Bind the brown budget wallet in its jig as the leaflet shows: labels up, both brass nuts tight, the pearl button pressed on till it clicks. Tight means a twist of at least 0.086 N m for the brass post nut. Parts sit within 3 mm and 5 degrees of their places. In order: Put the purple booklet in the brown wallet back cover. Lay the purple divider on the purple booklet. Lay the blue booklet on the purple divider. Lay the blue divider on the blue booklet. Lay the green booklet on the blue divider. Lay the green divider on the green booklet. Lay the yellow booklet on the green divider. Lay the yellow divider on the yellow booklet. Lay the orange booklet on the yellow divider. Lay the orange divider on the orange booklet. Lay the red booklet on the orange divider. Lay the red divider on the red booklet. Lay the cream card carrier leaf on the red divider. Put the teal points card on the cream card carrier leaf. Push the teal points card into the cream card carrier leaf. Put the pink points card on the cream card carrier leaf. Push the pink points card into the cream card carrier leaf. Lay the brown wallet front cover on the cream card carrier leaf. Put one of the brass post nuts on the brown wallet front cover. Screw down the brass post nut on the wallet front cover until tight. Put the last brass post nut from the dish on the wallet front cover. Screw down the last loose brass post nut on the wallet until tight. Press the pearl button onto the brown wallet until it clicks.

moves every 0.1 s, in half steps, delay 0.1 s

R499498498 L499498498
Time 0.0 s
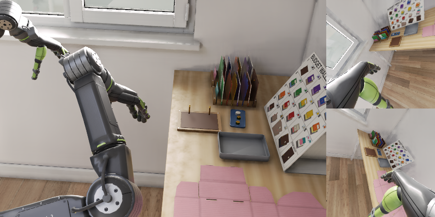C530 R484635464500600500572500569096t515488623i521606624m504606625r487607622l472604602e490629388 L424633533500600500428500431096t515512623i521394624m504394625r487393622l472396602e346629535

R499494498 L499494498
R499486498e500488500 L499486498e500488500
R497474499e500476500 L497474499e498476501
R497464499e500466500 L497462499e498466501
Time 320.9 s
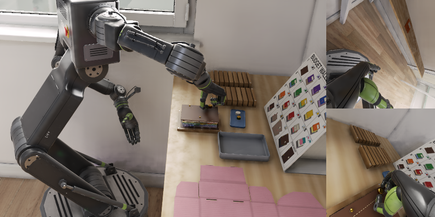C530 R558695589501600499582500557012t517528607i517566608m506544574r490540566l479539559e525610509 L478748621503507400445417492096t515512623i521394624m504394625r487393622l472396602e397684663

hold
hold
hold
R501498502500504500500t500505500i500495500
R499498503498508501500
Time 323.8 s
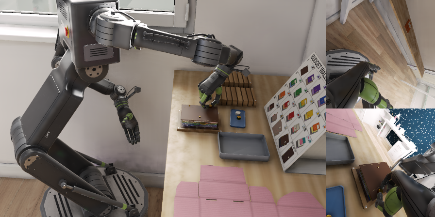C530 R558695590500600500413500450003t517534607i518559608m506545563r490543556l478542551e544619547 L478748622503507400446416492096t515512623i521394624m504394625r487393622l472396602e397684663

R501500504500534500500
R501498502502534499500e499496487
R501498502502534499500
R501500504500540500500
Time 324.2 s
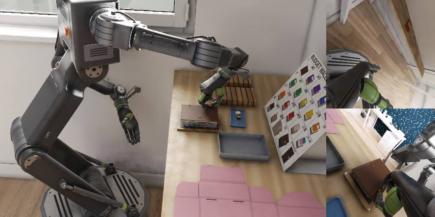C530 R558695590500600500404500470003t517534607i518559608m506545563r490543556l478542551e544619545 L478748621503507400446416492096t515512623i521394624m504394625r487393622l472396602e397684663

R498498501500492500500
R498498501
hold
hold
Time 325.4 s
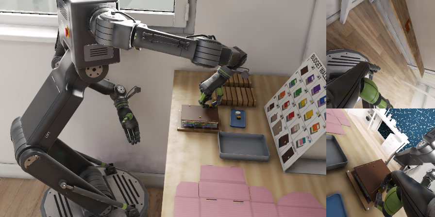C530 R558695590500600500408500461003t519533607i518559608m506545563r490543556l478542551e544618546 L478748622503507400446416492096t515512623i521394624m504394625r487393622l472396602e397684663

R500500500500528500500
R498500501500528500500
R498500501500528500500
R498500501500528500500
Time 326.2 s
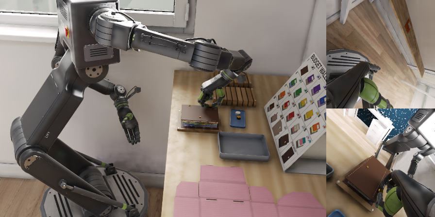C530 R558695590501600499400501494003t517534607i518559609m506545563r490543556l478542551e543619541 L478748622503507400446416492096t515512623i521394624m504394625r487393622l472396602e397684663

R498500501502510499500
R498500501500510500500
R499500503500518500500
R501500502500524500500
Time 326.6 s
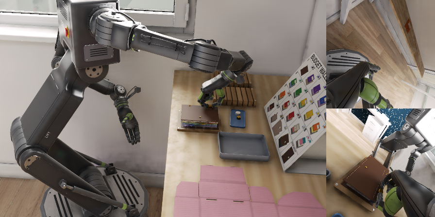C530 R558695590501600500400501502003t517534607i518559609m506545563r490543556l478542551e542619539 L478748621503507400446416492096t515512623i521394624m504394625r487393622l472396602e397684663

R500500500500520500500
R498500501500514500500
R499500503500510500500
R499500503500510500500
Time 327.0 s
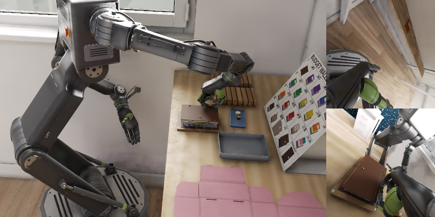C530 R558695590500600500401500515003t516534607i518559609m506545563r490543556l478542551e541619537 L478748622503507400446416492096t515512623i521394624m504394625r487393622l472396602e397684663

R498500501500510500500
R498500501500512500500
R499500503500518500500
R501500502499524498500
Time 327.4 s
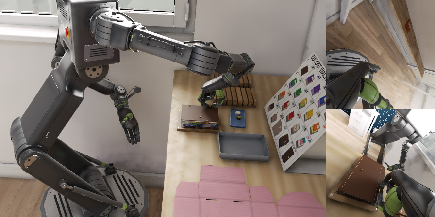C530 R558695590500600500403500523003t516534607i518559609m506545563r490543556l478542551e541619535 L478748622503507400446416492096t515512623i521394624m504394625r487393622l472396602e397684663

R500500500499520498500
R498500501502514499500
R499500503500510500500
R501500502500510500500
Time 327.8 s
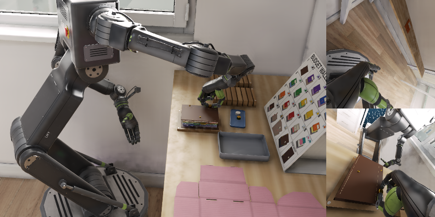C530 R558695590500600500407500536003t515534607i518559609m506545563r490543556l478542551e539620532 L478748621503507400446416492096t515512623i521394624m504394625r487393622l472396602e397684663

R501500502500510500500
R499500503499510498500
R499500503499510498500
R501500502500510500500
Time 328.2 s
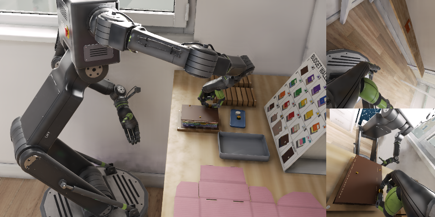C530 R558695590501600500409501542003t515534607i518559609m506545563r490543556l478542551e539619531 L478748621503507400446416492096t515512623i521394624m504394625r487393622l472396602e397684663

R501500502500510500500
R501500502499510498500
R501500502501510497500
R500500500502512499500
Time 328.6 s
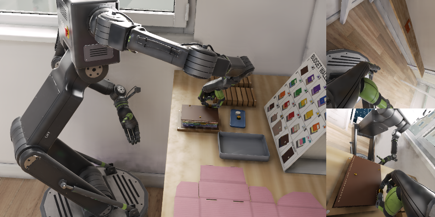C530 R558695590501600500412501548003t515534607i518559609m506545563r490543556l478542551e538619529 L478748621503507400446416492096t515512623i521394624m504394625r487393622l472396602e397684663

R501500502500518500500
R501500502500524500500
R501500502500520500500
R501500502499514498500
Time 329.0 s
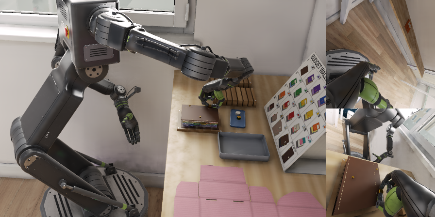C530 R558695589500600500419500559003t515534607i518559609m506545563r490543556l478542551e537619527 L478748621503507400446416492096t515512623i521394624m504394625r487393622l472396602e397684663

R499498503500498500500
hold
hold
hold
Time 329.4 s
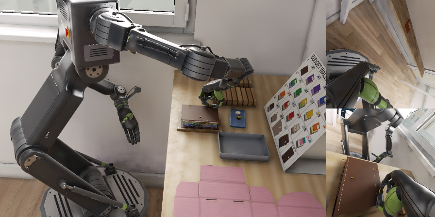C530 R558695590500600501419499559003t515534607i518559609m506545563r490543556l478542551e536619526 L478748621503507400446416492096t515512623i521394624m504394625r487393622l472396602e397684663

hold
R500500500499512498500
R501500502499524498500
R500500500499528498500
R500500500500524500500
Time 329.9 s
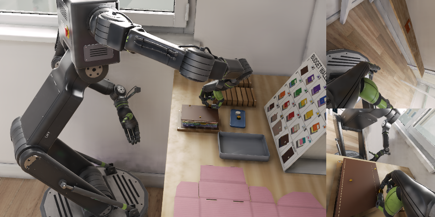C530 R558695590501600500426500567003t515534607i518559609m506545563r490543556l478542551e535619524 L478748622503507400446416492096t515512623i521394624m504394625r487393622l472396602e397684663

R501500502500514500500t507523484
hold
hold
Rt505518489i504481487
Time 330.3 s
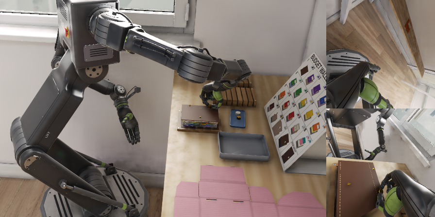C530 R558695590500600500432500573003t515534607i518559609m506545563r490543556l478542551e534619522 L478748621503507400446416492096t515512623i521394624m504394625r487393622l472396602e397684663

Rt502507497i501493497
Rt500499500i500501500
Rt500497500i500503500
Rt500494502i499505500
Rt501492501i499508499m500499505r500498504l500499501
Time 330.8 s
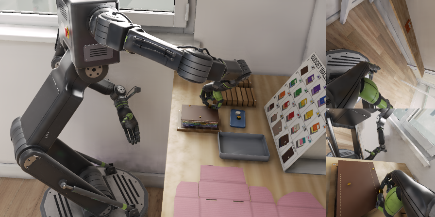C530 R559695589501600500432500573005t515532607i518560609m506545563r490543556l478542551e534619522 L478748621503507400446416492096t515512623i521394624m504394625r487393622l472396602e397684663

R498498501t502496499i499505499m500499506r500499503l501498505
Rt502500498m500500506r500498507l500499504
R498496501m500500506r500500504l500499503
R498490501i500499500m500500505l500500502
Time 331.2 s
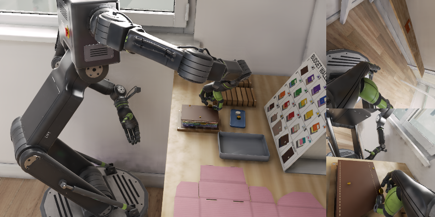C530 R559695590501600500432500573014t517527606i517567608m506544569r490541561l478540555e534619522 L478748622503507400446416492096t515512623i521394624m504394625r487393622l472396602e397684663

R498484501r500500502
R503476501498492501500m500500502r500500502l501500502
R506470500498478501500r500500502
R513472501500460500500r500500502l500500502
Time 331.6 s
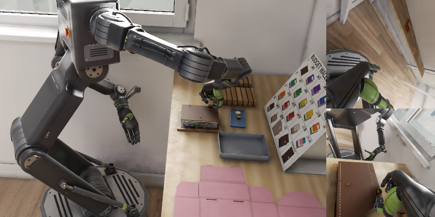C530 R559692589500600500430500572012t517528606i517566608m506544573r490541564l478540557e534618522 L478748621503507400446416492096t515512623i521394624m504394625r487393622l472396602e397684663

R519478499500446500500
R522486500500434500500r500499501
R523492499500428500500l501499501
R523496499498426501500
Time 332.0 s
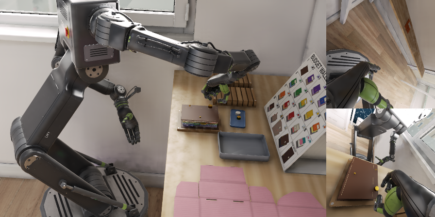C530 R563688589500600501406500534012t517528606i517566608m506544574r490541566l478540559e541618535 L478748622503507400446416492096t515512623i521394624m504394625r487393622l472396602e397684663

R523496499497426499500
R525498498499426498500
R525500497499426498500e516490561
R525502497497426499500
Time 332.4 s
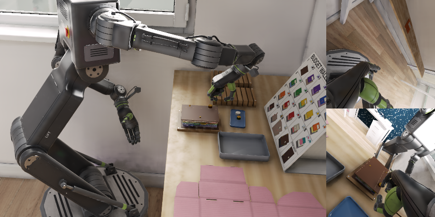C530 R569688588500600501401500486012t517528606i517566608m506544574r490540566l479539560e544618546 L478748622503507400446416492096t515512623i521394624m504394625r487393622l472396602e397684663

R523502499497426499500
R523504499499426498500
R523504497499426498500e504478526
R523506497499426498500e504476522
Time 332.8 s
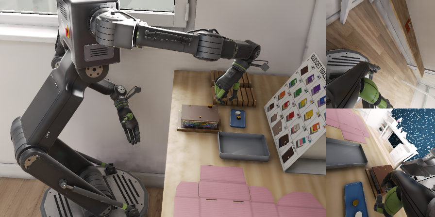C530 R574689588500600500423500436012t517528606i517566608m506544574r490540566l479539560e546616555 L478748622503507400446416492096t515512623i521394624m504394625r487393622l472396602e397684663

R523506497499426498500e502478510
R521510498500426500500
R521510498500426500500
R518512497499426498500
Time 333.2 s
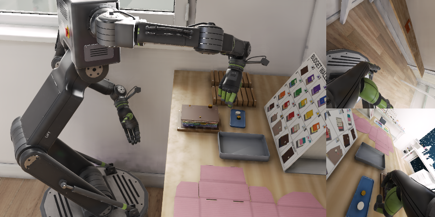C530 R580691587499600500476500403012t517528606i517566608m506544574r490540566l479539560e546611557 L478748622503507400446416492096t515512623i521394624m504394625r487393622l472396602e397684663

R516514498499426498500
R514518498500430500500e495502467
R513518499502432499500e496500469
R510522498501442497500e498496473
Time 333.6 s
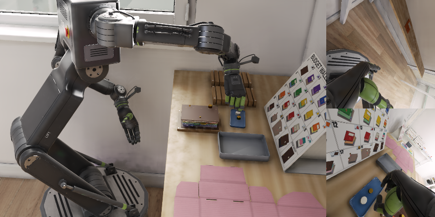C530 R584694587499600500524500403012t517528606i517566608m506544574r490540566l479539560e546610553 L478748622503507400446416492096t515512623i521394624m504394625r487393622l472396602e397685663

R506522500499456498500e497500482 Le500502500
R502520499500474500500
R503508501502486499500
hold
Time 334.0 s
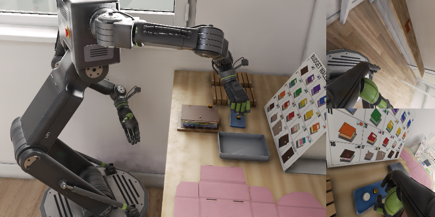C530 R586699586500600500556500417012t517528606i517566608m506544574r490540566l479539560e545611549 L478748622503507400446416492096t515512623i521394624m504394625r487393622l472396602e397684663

R498500501
hold
hold
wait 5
R497496499
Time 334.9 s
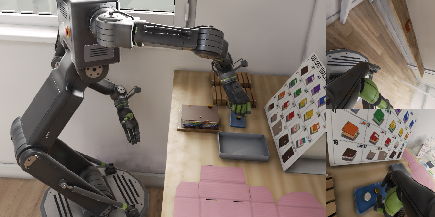C530 R586700586500600500557500418012t517528606i517566608m506544574r490540566l479539560e545611549 L478748622503507400446416492096t515512623i521394624m504394625r487393622l472396602e397684663

hold
hold
hold
R500500500
R502504499
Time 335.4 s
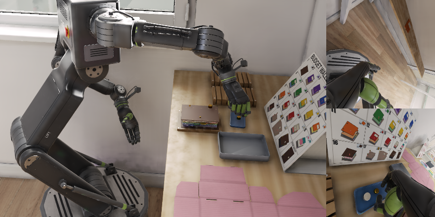C530 R586700586500600500557500418012t517528606i517566608m506544574r490540566l479539560e545611549 L478748622503507400446416492096t515512623i521394624m504394625r487393622l472396602e397684663

R502508499
R500508500
R500508500
R500508500
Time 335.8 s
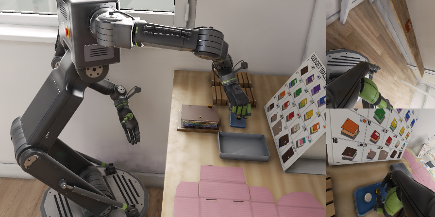C530 R586702586500600500557500418012t517528606i517566608m506544574r490540566l479539560e545612549 L478748622503507400446416492096t515512623i521394624m504394625r487393622l472396602e397684663

R498508501
R498508501
R498508501
R498506501
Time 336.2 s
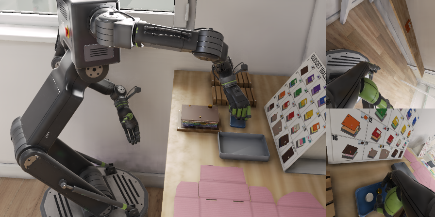C530 R587705586500600500557500418012t517528606i517566608m506544574r490540566l479539560e545613550 L478748622503507400446416492096t515512623i521394624m504394625r487393622l472396602e397684663

R498506501
R498504501
R498498501
hold
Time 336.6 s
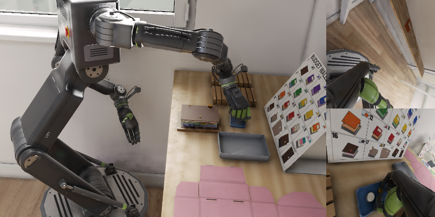C530 R587706586500600500557500418012t517528606i517566608m506544574r490540566l479539560e545614550 L478748622503507400446416492096t515512623i521394624m504394625r487393622l472396602e397684663

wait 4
Rt500501500i500499500
R499496503t501505500i501495500
R500496504500498500500
Ri500495500
R498498501t500502500i500495500
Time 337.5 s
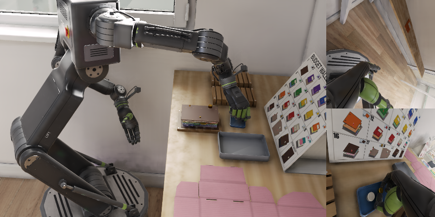C530 R587706586500600500557500418006t518532606i518562608m506544574r490540566l479539560e545614550 L478748622503507400446416492096t515512623i521394624m504394625r487393622l472396602e397684663

Ri501495500
Rt500498499i500499499
Rt500502498i500497497m500500498r500500498l500501498
Rt501505497i501496496m500500497r500500497l501500497
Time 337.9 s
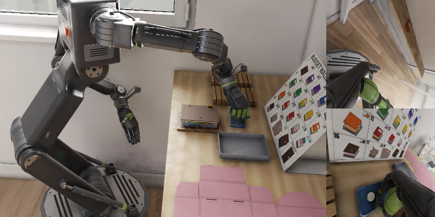C530 R587706586500600500558500418005t518531606i518559608m506544574r490540566l479539560e545614550 L478748622503507400446416492096t515512623i521394624m504394625r487393622l472396602e397684663

Ri501496498m500500497
Rt500505498i501494498m500500497r500500497l501500497
R498498501m500500497r500500497
Rt500505498i501493497m500500497l500500498
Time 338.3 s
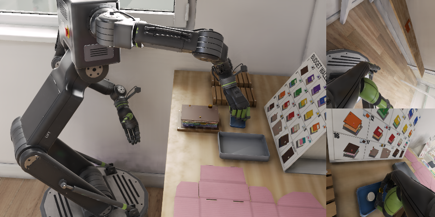C530 R587706586500600500558500418003t518533606i518559608m507544569r490540562l479539555e545614550 L478748622503507400446416492096t515512623i521394624m504394625r487393622l472396602e397684663

Ri501493497m500500497r500500497l500500498
R498494501
R498488501m500500497r500501497l500501498
R498478501
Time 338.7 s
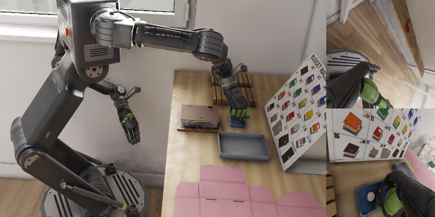C530 R587705586500600500558500418003t518533606i518559608m507544567r490540559l479539553e545614550 L478748622503507400446416492096t515512623i521394624m504394625r487393622l472396602e397684663

R494466500m500500497l500501498
R483454500500502500500m500501498r499501498
R468448502500504500500
R447450502500506500500
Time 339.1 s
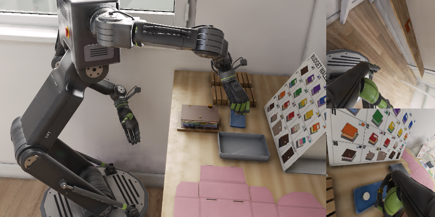C530 R585698586500600500557500418004t518533606i518559608m507544563r490541557l479541551e545610548 L478748622503507400446416492096t515512623i521394624m504394625r487393622l472396602e397684663

R428454503500508500500r500502499l500501500
R415464504498510501500
R409476504498510501500
R407486505500510500500
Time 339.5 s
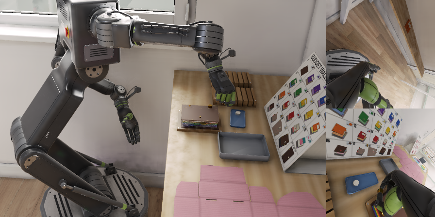C530 R569689587500600500552500414004t518533606i518559608m507545563r490543556l478541551e544605544 L478748622503507400446416492096t515512623i521394624m504394625r487393622l472396602e397684663

R405492504501510502500
R403496505499508503500e503504514
R405502506499508503500e505506524
R416508506500508500500
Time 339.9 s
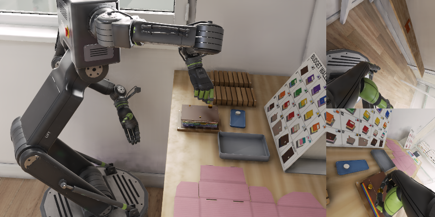C530 R546688588500600500545500411004t518533606i518559608m507545563r490543556l478542551e544606545 L478748622503507400446416492096t515512623i521394624m504394625r487393622l472396602e397684663

R428512503500506500500
R451512502
R473510502499502503500
R488504503
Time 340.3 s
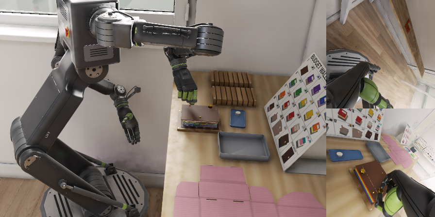C530 R535691588500600500543500410004t518533606i518559608m507545563r490543556l478542551e545610549 L478748622503507400446416492096t515512623i521394624m504394625r487393622l472396602e397684663

R496500501
hold
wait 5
R501498502
hold
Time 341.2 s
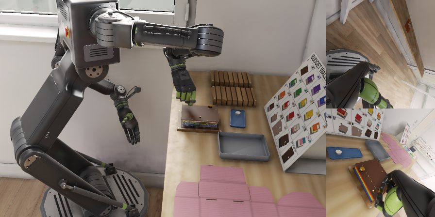C530 R535691589499600500542500409004t518533606i518559608m507545563r490543556l478542551e545610550 L478748622503507400446416492096t515512623i521394624m504394625r487393622l472396602e397684663

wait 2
R501500502
R503502503
R508504503
R509504505
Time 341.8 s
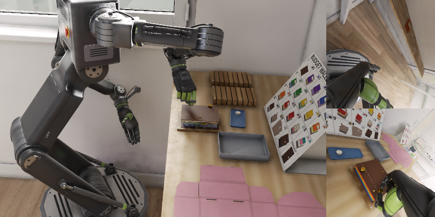C530 R535691589499600500542500409004t518533606i518559608m507545563r490543556l478542551e545610550 L478748622503507400446416492096t515512623i521394624m504394625r487393622l472396602e397684663

R509504505
R508504503
R505502502
R501502502
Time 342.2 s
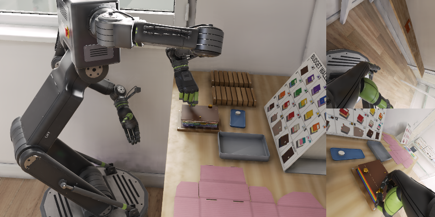C530 R538692590500600500542500409004t518533606i518559608m507545563r490543556l478542551e545611550 L478748622503507400446416492096t515512623i521394624m504394625r487393622l472396602e397684663

R499502503
R498504501
R498504501
R500504500
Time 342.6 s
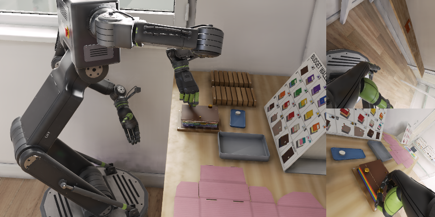C530 R538694590499600500542500409004t518533606i518559608m507545563r490543556l478542551e545611551 L478748622503507400446416492096t515512623i521394624m504394625r487393622l472396602e397684663

R500506500
R498506501
R500506500
R500498500
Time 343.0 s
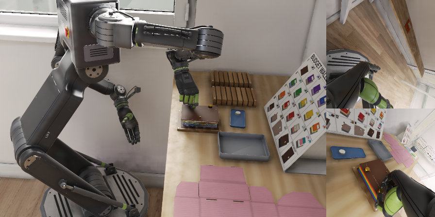C530 R538695590500600500542500409004t518533606i518559608m507545563r490543556l478542551e545612551 L478748622503507400446416492096t515512623i521394624m504394625r487393622l472396602e397684663

hold
hold
hold
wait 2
R498498501500516500500t500506498i501492496
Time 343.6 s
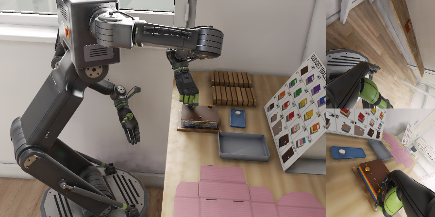C530 R538695590500600500542500409004t518533606i518559608m507545563r490543556l478542551e545612551 L478748622503507400446416492096t515512623i521394624m504394625r487393622l472396602e397684663

R499498503500536500500i502492496
R499498503500566500500t501506497
R499498503502594499500
R499498503500606500500
